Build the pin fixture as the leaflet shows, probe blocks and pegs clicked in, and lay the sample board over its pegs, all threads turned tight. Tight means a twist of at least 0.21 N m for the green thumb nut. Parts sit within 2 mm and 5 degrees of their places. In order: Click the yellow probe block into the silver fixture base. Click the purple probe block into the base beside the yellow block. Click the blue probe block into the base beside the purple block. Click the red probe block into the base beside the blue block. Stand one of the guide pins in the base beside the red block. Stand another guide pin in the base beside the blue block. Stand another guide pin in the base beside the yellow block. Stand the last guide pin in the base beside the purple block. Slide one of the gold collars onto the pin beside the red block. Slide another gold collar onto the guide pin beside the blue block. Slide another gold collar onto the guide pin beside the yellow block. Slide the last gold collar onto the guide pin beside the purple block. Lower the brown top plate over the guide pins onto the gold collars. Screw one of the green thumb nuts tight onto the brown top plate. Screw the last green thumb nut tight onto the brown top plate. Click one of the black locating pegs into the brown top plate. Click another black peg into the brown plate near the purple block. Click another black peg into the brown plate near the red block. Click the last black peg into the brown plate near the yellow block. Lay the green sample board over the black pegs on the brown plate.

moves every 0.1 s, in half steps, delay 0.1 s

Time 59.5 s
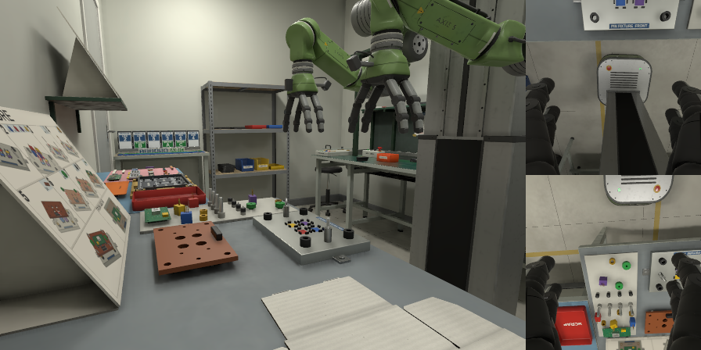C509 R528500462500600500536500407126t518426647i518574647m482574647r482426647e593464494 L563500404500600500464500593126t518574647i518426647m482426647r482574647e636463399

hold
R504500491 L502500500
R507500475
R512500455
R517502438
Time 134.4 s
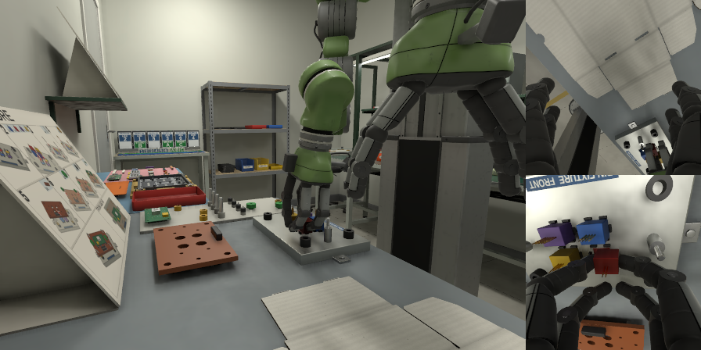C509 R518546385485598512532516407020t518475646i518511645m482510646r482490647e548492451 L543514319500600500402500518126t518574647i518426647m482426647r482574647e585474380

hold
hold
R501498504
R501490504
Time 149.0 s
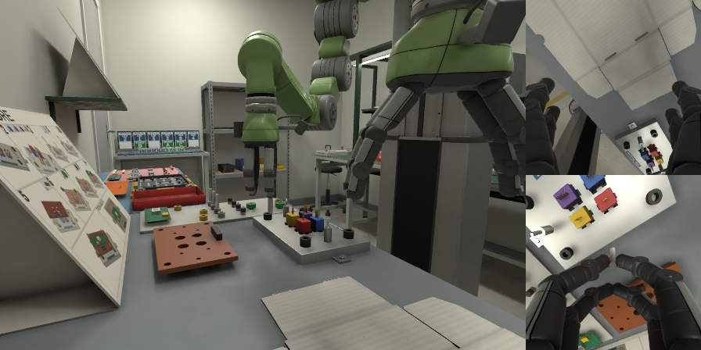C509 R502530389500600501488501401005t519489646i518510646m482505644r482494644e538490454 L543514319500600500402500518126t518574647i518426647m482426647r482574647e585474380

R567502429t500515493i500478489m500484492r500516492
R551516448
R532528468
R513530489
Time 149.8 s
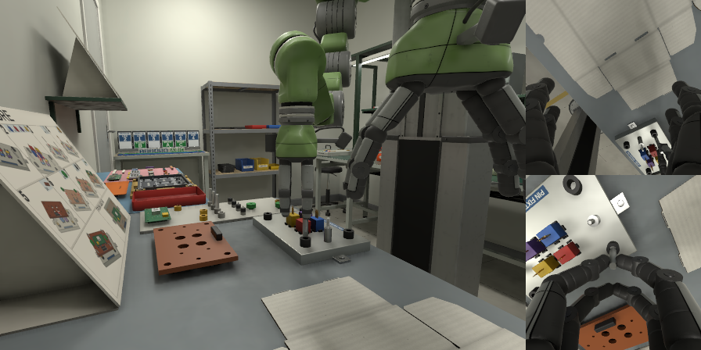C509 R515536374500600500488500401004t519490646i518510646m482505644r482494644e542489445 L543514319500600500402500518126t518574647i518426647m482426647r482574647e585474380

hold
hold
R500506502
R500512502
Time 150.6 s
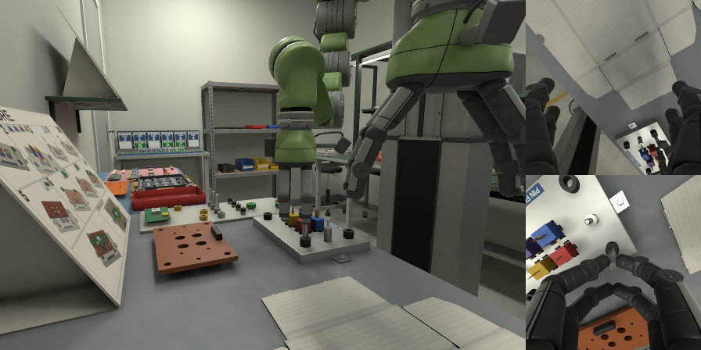C509 R515538374500600500489500401005t519489646i518510646m482505644r482493644e542489445 L543514319500600500402500518126t518574647i518426647m482426647r482574647e585474380

R501508504
R501516504
R502512502
hold
R502498502
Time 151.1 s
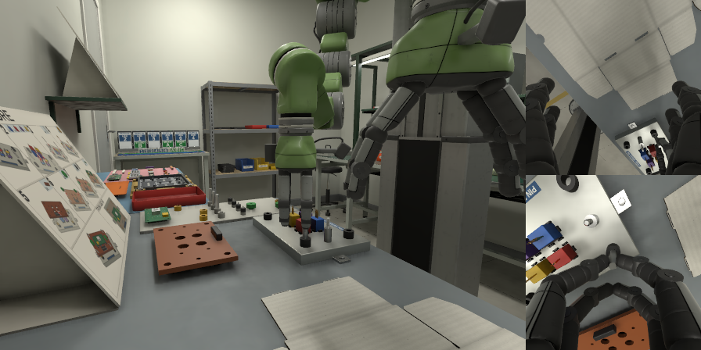C509 R515540374500600500488500401005t519489646i518510646m482505644r482493644e542489445 L543514319500600500402500518126t518574647i518426647m482426647r482574647e585474380

hold
Rt500505498i500493497m500497499r500504499
Rt500502499i500498499m500499499r500501499
Rt500499500i500501500m500501500r500499500
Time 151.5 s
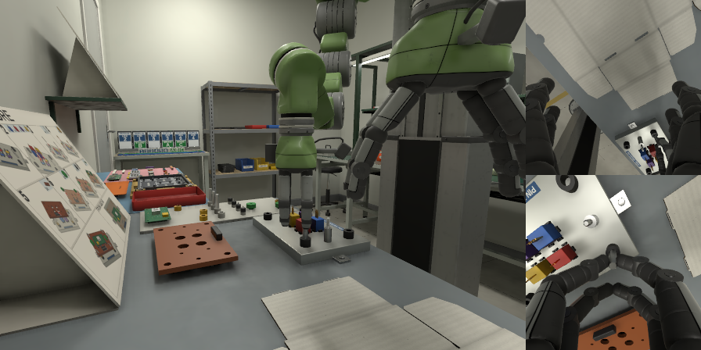C509 R515541374500600500488500401005t519489646i518510646m482505644r482493644e542489445 L543514319500600500402500518126t518574647i518426647m482426647r482574647e585474380

Ri500501500m500501500r500499500
Rt500498500i500501500m500502500r500498500
Rt500497500i500502500m500502500r500497500
R500494502t500495500i500506500m500507501r500494501
R500478502500502500500m500509501r500493501
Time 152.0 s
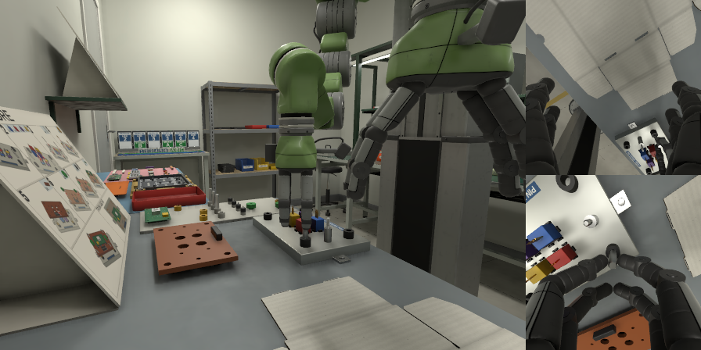C509 R515540374500600500488500401010t519486646i518513647m482508644r482490644e542489445 L543514319500600500402500518126t518574647i518426647m482426647r482574647e585474380

R496462507t500497500m500508501r500494501
R482458527m500505501r500496501
R464464551m500503501r500497501
R445478572
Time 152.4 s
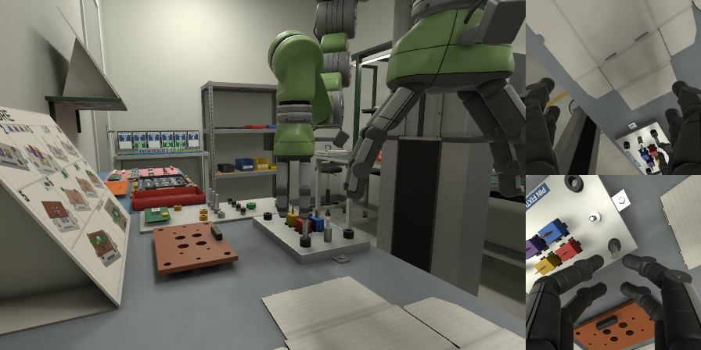C509 R513535376500600500488500401020t519482646i518518647m482516646r482484646e541489446 L543514319500600500402500518126t518574647i518426647m482426647r482574647e585474380

R434490586
R428500590
R426502592502498500500
R426502592
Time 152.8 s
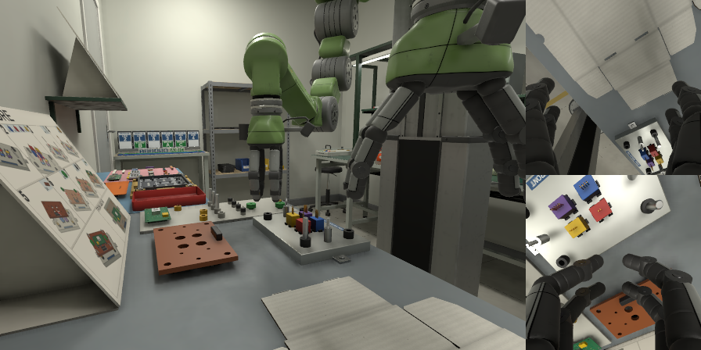C509 R501532391500600499488499401020t519482646i518518647m482518646r482482646e538491455 L543514319500600500402500518126t518574647i518426647m482426647r482574647e585474380

R428502592
R428502592
R428502592
R428502590
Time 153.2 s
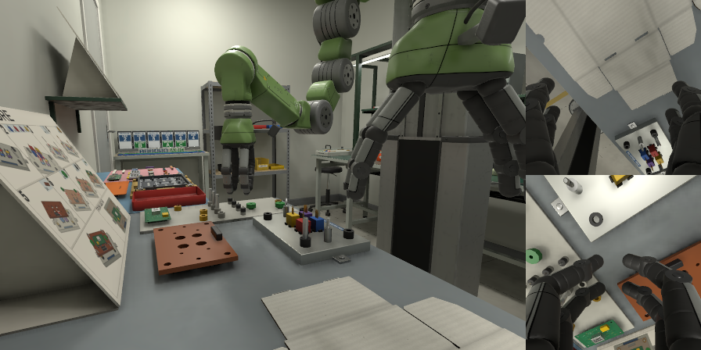C509 R486532410500600499489500401020t519482646i518518647m482518646r482482646e536493464 L543514319500600500402500518126t518574647i518426647m482426647r482574647e585474380

R431504589
R434508584
R443514573500498502500
R460522550
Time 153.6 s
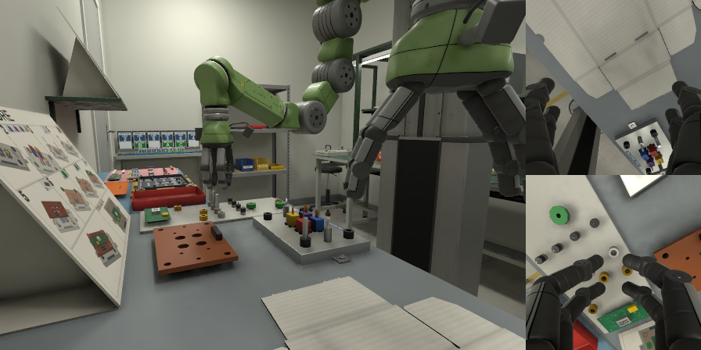C509 R471533428501600500489500401020t519482646i518518647m482518646r482482646e532493470 L543514319500600500402500518126t518574647i518426647m482426647r482574647e585474380

R479526530502500502500
R491516512
hold
hold
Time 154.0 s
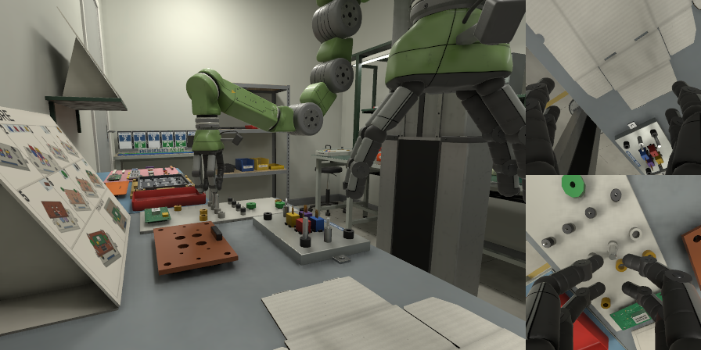C509 R465538435500600500489500401020t519482646i518518647m482518646r482482646e530494472 L543514319500600500402500518126t518574647i518426647m482426647r482574647e585474380

hold
hold
R503510503
R505522503
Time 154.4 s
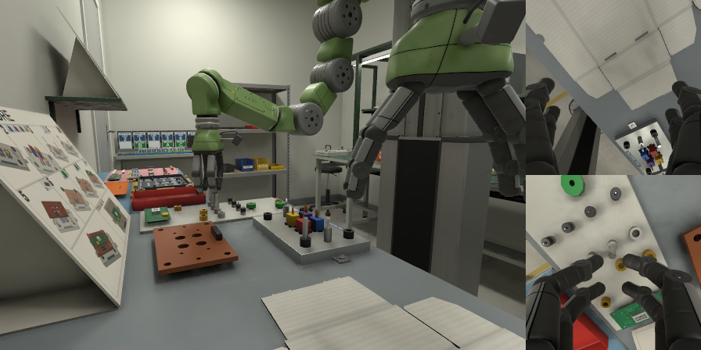C509 R465538435499600500489500401020t519482646i518518647m482518646r482482646e530494472 L543514319500600500402500518126t518574647i518426647m482426647r482574647e585474380

R503528503
R502524500
R502514500
hold
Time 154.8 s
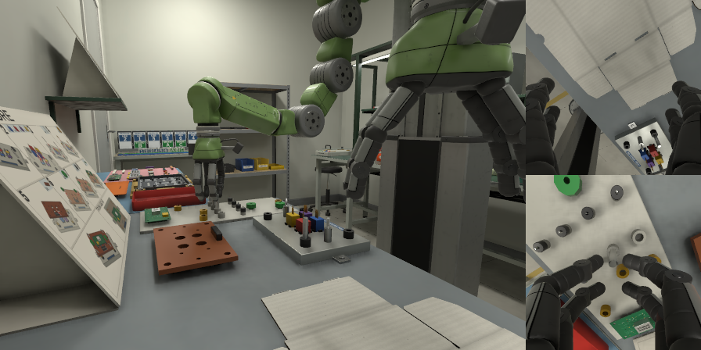C509 R465543435500600500489500401020t519482646i518518647m482518646r482482646e531495473 L543514319500600500402500518126t518574647i518426647m482426647r482574647e585474380

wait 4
R500498502
hold
hold
R502500502
hold
hold
hold
Rt500504500i500495500m500496500r500504500
hold
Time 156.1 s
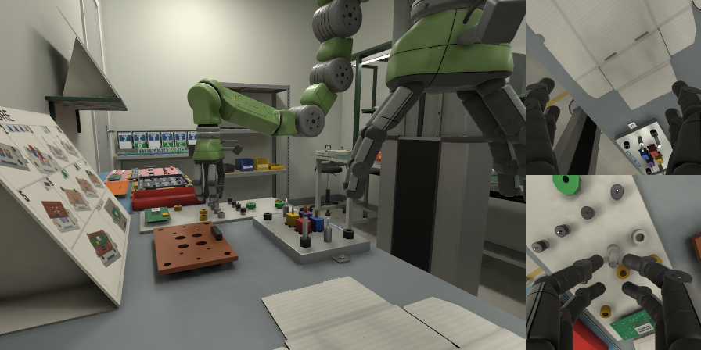C509 R465543435500600500489500401020t519482646i518518647m482518646r482482646e531495473 L543514319500600500402500518126t518574647i518426647m482426647r482574647e585474380

Rt500504500i500495500m500496500r500504500
Rt500504500i500495500m500496500r500504500
Rt500504500i500496500m500496500r500504500
Rt500501500i500497499m500498499r500502499
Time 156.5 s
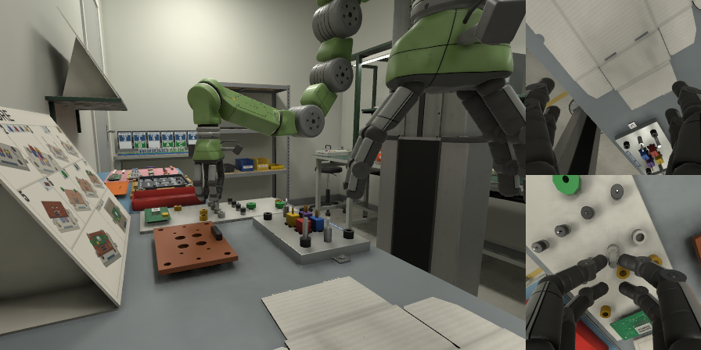C509 R465543435500600500489500401010t519487646i518513647m482513646r482486646e531495473 L543514319500600500402500518126t518574647i518426647m482426647r482574647e585474380

Rt500506497i500489495m500490496r500510496
Rt500512494i500481490m500483492r500517492
Rt500515493i500478489m500481491r500519491
Rm500485492
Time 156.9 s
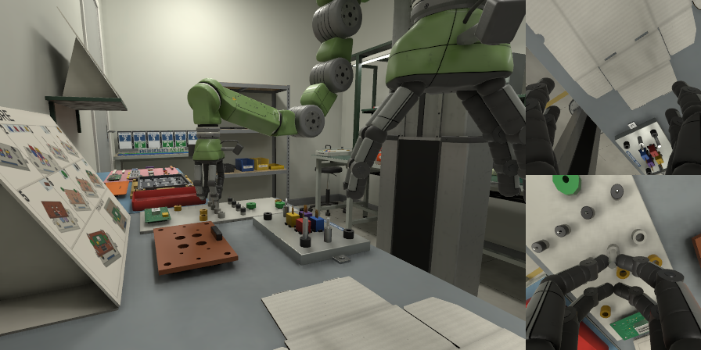C509 R465543435500600500489500401005t519489646i518510646m482506644r482494644e531495473 L543514319500600500402500518126t518574647i518426647m482426647r482574647e585474380

R502490502m500485492
R502476502t500512495i500482492m500488494r500512494
R507462497t500507497i500489496m500495498r500506498
R519456488t500506498i500491497m500497499r500503499
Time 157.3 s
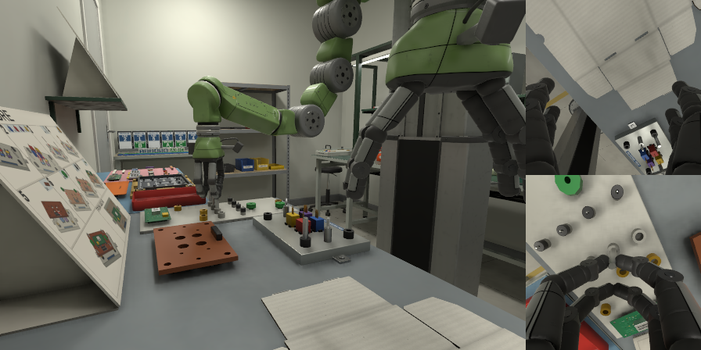C509 R465541435499600500489500401004t519489646i518510646m482505644r482494644e531495473 L543514319500600500402500518126t518574647i518426647m482426647r482574647e585474380

R536460475500490500500i500490496m500495498r500505498
R552470460500472498500t500508497i500487495m500493497r500507497
R568478446500454498500t500510495i500485493m500490495r500510495
R585482433500444500500t500511495i500484493m500489495r500511495
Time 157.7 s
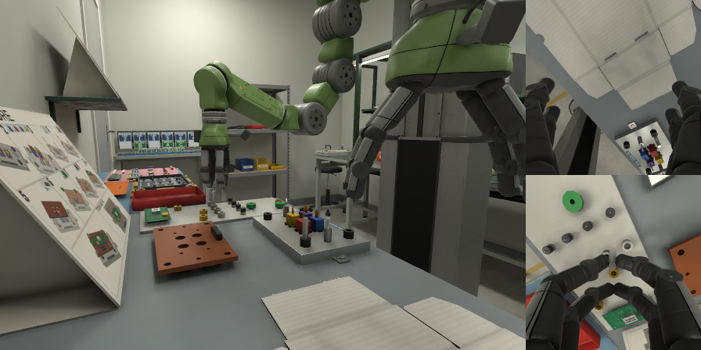C509 R472534430499600500498500400005t519489646i518510646m482506644r482494644e533494471 L543514319500600500402500518126t518574647i518426647m482426647r482574647e585474380

R597484425500442500500t500512494i500483492m500488494r500512494
R601484424500442498500t500513494i500481490m500486493r500514493
R602486422500442498500t500514493i500479489m500484492r500516492
R603486423498444498500
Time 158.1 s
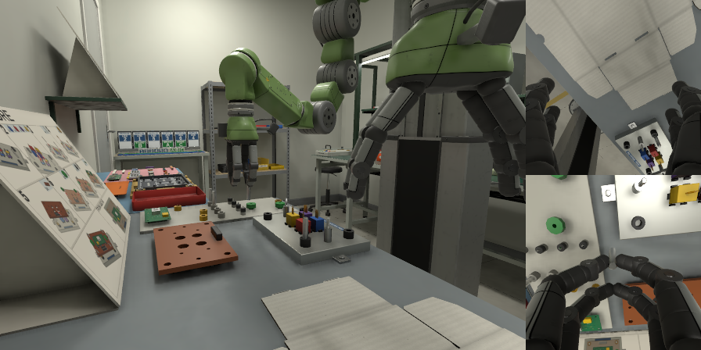C509 R490530415499600500537501407004t519489646i518510646m482505644r482494644e540493469 L543514319500600500402500518126t518574647i518426647m482426647r482574647e585474380

R605486425498444498500m500485492
R605484425498444498500
R605484425498444498500
R605484425498444498500
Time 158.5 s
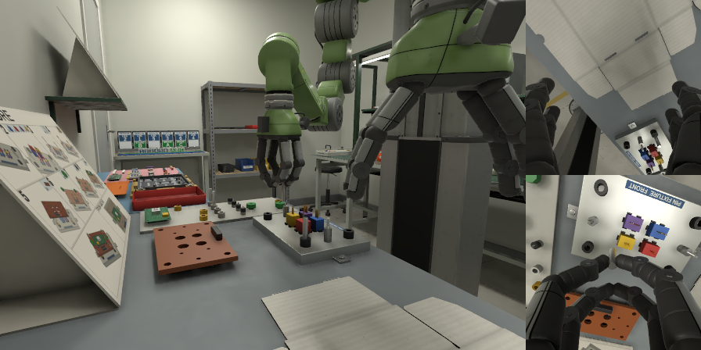C509 R511528399499600500571501429004t519490645i518509646m482505644r482495644e545490464 L543514319500600500402500518126t518574647i518426647m482426647r482574647e585474380

R602490431498440500500
R592496439498436500500
R576514452498450498500
R558536462498474498500
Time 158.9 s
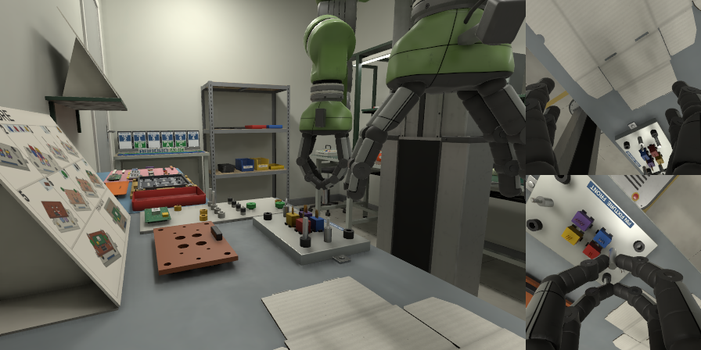C509 R532526385499600500594501465004t519490645i518509646m482505644r482495644e550488456 L543514319500600500402500518126t518574647i518426647m482426647r482574647e585474380

R536548475
R517546489
R504532499
hold
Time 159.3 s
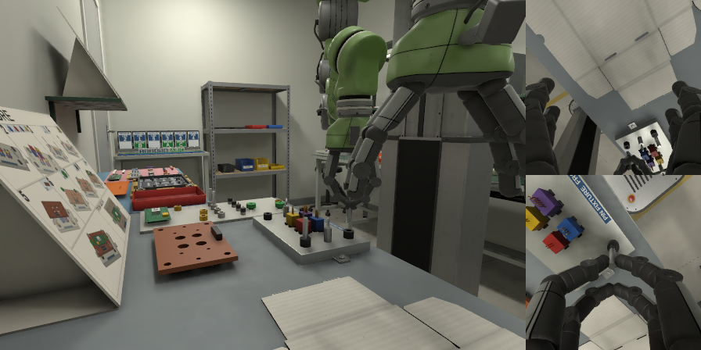C509 R541535378500600500597500476004t519490645i518509646m482505644r482495644e552491453 L543514319500600500402500518126t518574647i518426647m482426647r482574647e585474380

Rt500512495i500482492m500488494r500512494
Rt500507497i500489495m500494497r500506497
Rt500506498i500492497m500497499r500503499
hold
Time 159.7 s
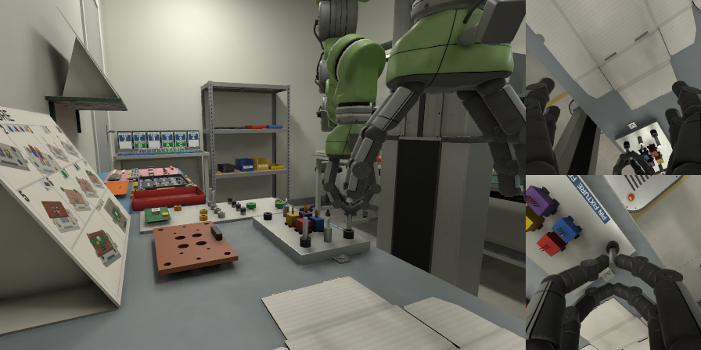C509 R541536378500600500597500476004t519489646i518510646m482506644r482494644e552491453 L543514319500600500402500518126t518574647i518426647m482426647r482574647e585474380

hold
R500500502i500491496
R500502502
R502508502
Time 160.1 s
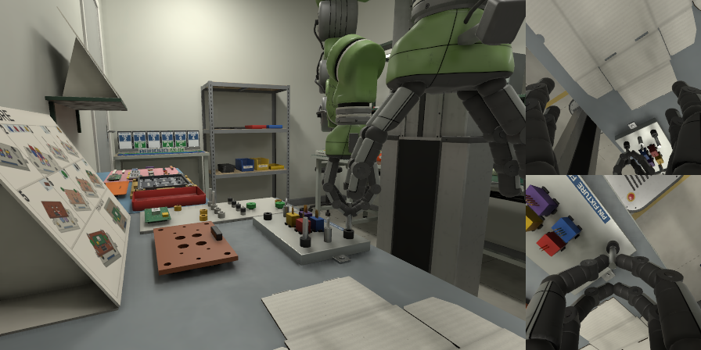C509 R540536378500600500597500476005t519489646i518510646m482506644r482494644e552491453 L543514319500600500402500518126t518574647i518426647m482426647r482574647e585474380

R502514502
hold
hold
hold
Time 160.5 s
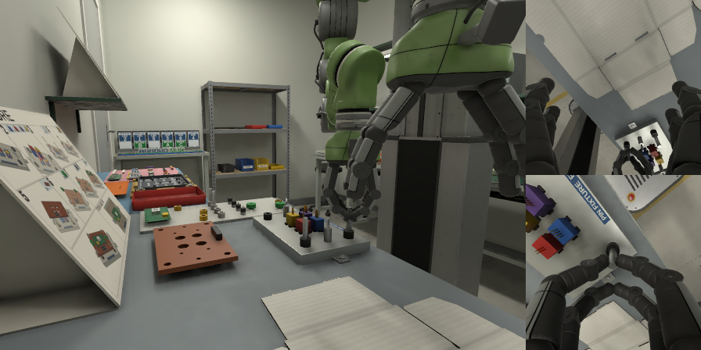C509 R541538378500600500597500476005t519489646i518510646m482506644r482494644e552492453 L543514319500600500402500518126t518574647i518426647m482426647r482574647e585474380

hold
R502508502
R502516502
R502514502
hold
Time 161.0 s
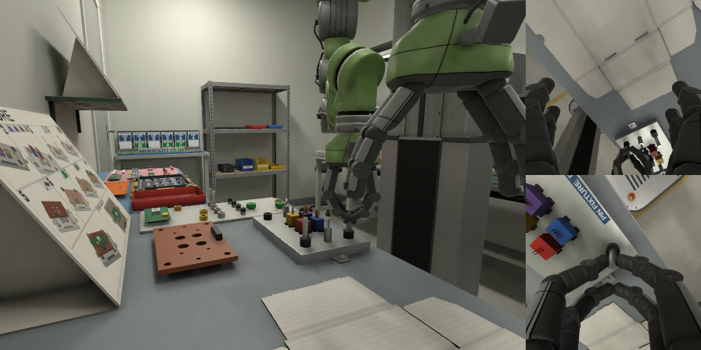C509 R541540378500600500597500476005t519489646i518510646m482506644r482494644e552492454 L543514319500600500402500518126t518574647i518426647m482426647r482574647e585474380

hold
Rt500506497i500492497
R500500502500502500500t500502499i500497499m500499499r500501499
Rt500499500i500501500m500501500r500499500
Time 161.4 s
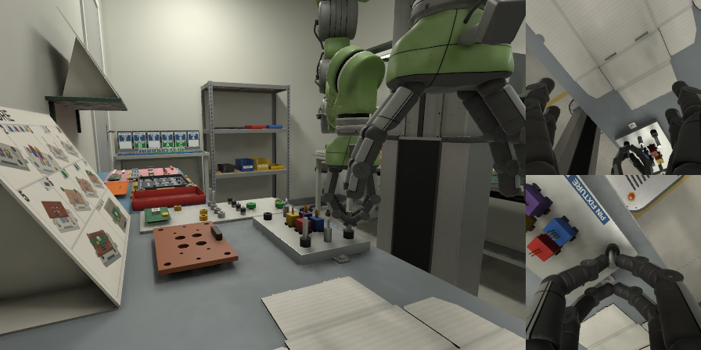C509 R541541378500600500597500476005t519489646i518510646m482506644r482494644e552492454 L543514319500600500402500518126t518574647i518426647m482426647r482574647e585474380

R500500502500500500500t500499500i500501500m500501500r500499500
Rt500498500i500502500m500502500r500498500
R502494502t500497500i500502500m500503500r500497500
R502478502t500495500i500506500m500507501r500493501
